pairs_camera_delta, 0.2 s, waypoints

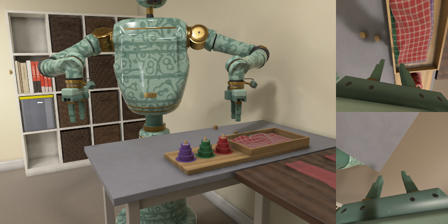R -356 23 1093, 1 98 20, -29 19 -94, 50. L 285 22 1166, 3 98 19, 11 19 -98, 41. Base. Camera 1155, -2 -98 -20

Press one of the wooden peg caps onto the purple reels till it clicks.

R: position x=+0 y=+0 z=+0 | L: position x=+20 y=-3 z=+35 rotation rx=+0.0 ry=-2.6 rz=+0.0 | base forward=+0 left=+0 turn_left=+0.0
